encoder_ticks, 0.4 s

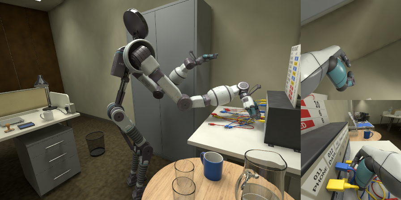R joints 55 11 24 70 -56 -104 131, 674 -682 844, 20 -53 -82, -94 -35 -1, 0, tips 22 44 132, 27 72 136, 9 56 78. L joints 59 -2 -43 108 -22 -49 133, 752 -245 1280, 49 -85 18, -87 -50 0, 7, tips 24 -39 133, 26 -78 135, 9 -54 93. Torso joints 492. Base. Camera -328 -1248 1251, 37 90 -24, 92 -40 -7
2678,2168,2321,2849,1413,863,3537,0,22,44,132,27,72,136,9,56,78,2715,2025,1561,3281,1796,1493,3558,7,24,-39,133,26,-78,135,9,-54,93,492,0,0,2048

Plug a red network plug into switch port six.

2692,2174,2323,2819,1409,864,3550,1,27,62,123,31,53,124,9,56,78,2716,2023,1561,3276,1795,1496,3559,6,24,-40,133,26,-78,135,9,-54,92,492,0,0,2048
